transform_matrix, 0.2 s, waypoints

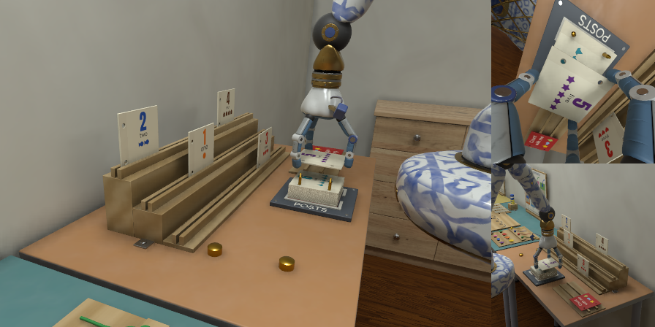R 390 -34 85, 0 -1 -100, 100 -1 0, 112, tips 0 -65 148, 56 30 147, -56 31 147. Base. Camera 277 701 301, 34 -89 -31, -93 -37 5
matrix: 0.007 1.000 0.001 0.390 1.000 -0.007 -0.006 -0.034 -0.006 0.001 -1.000 0.085; gripper: 0.112; thumb: 0.000 -0.065 0.148; index: 0.056 0.030 0.147; middle: -0.056 0.031 0.147
base: 0.000 0.000 0.000

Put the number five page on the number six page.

matrix: 0.007 1.000 -0.004 0.386 1.000 -0.007 0.002 -0.017 0.002 -0.004 -1.000 0.085; gripper: 0.097; thumb: 0.000 -0.063 0.148; index: 0.048 0.027 0.148; middle: -0.048 0.028 0.148
